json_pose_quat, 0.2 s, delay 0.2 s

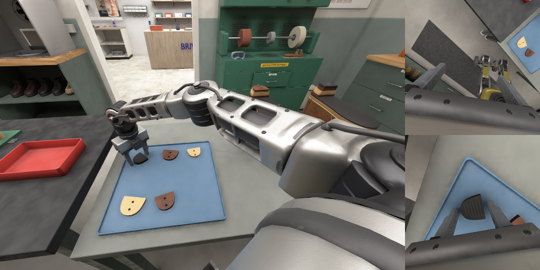R 579 -90 799, 0 0 -100, 25 -97 0, 62. L 313 323 1198, 0 0 -100, 0 -100 0, 110. Base. Head -38 40. Camera 107 -52 1247, 61 -47 -64, -61 -79 0
{"right": {"position": [0.579, -0.090, 0.799], "rotation": [0.000, 0.992, 0.125, 0.001], "gripper": 0.062}, "left": {"position": [0.313, 0.323, 1.198], "rotation": [0.000, 1.000, 0.000, 0.000], "gripper": 0.110}, "base": [0.000, 0.000, 0.000], "head": [-0.658, 0.695]}

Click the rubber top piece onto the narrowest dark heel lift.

{"right": {"position": [0.579, -0.090, 0.800], "gripper": 0.041}, "head": [-0.657, 0.694]}
